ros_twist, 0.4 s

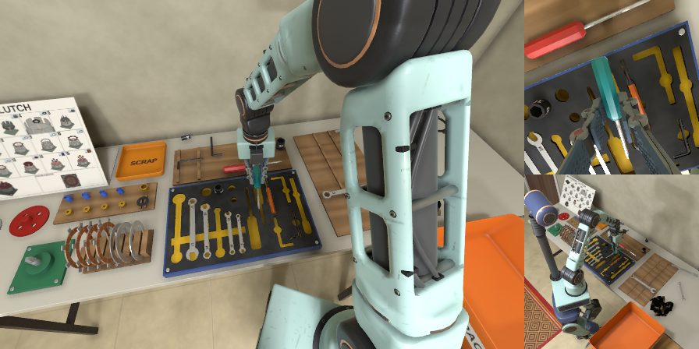R 397 299 100, 1 0 -100, 36 -93 0, 20. Base. Camera -9 157 679, 58 18 -80, 30 -96 0

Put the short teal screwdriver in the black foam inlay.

twist: {linear: {x: -0.052, y: -0.027, z: -0.070}, angular: {x: 0.00, y: 0.01, z: 0.25}}
gripper: {position: 0.012}
cmd_vel: {linear: {x: 0.000, y: 0.000}, angular: {z: 0.000}}
